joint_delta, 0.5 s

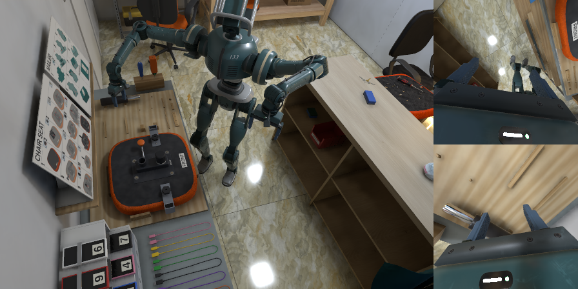R joints 83 83 -98 91 91 -67 -89, 427 -495 114, 13 6 -99, 98 12 14, 72. L joints -29 129 36 89 124 -91 21, 449 366 385, 0 0 -100, 0 -100 0, 110. Torso joints 450. Base. Camera 1273 504 1277, -57 -24 -78, -47 88 7

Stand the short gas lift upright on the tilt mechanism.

R462531499414508465054500 B500500500
